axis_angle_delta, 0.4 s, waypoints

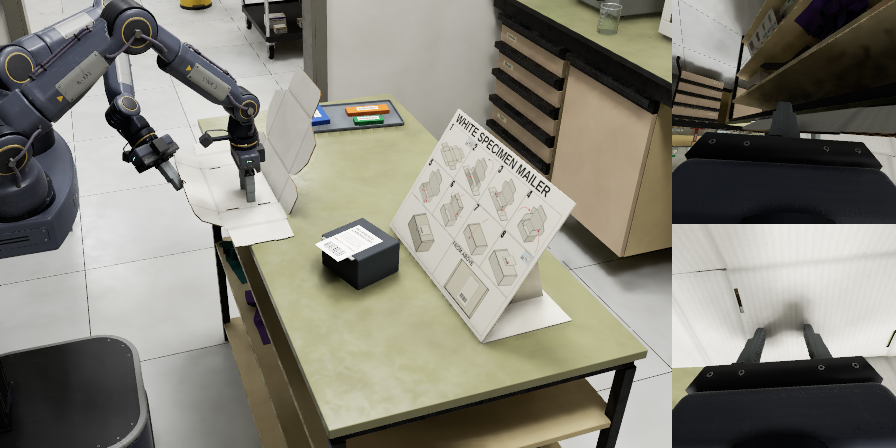R 559 -72 835, 0 0 -100, -2 100 0, 56. L 406 17 831, 45 -60 -66, 80 60 0, 0. Base. Camera 286 -1653 1740, 25 81 -53, 95 -30 0

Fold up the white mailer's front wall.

right position: -0.1 -0.1 -1.3; rotation: 0.23 0.38 0.90 0.4; gripper: 5.6
left position: 3.3 0.1 4.8; rotation: 0.93 0.03 -0.35 0.3; gripper: 0.0
base: 0.0 0.0 0.0
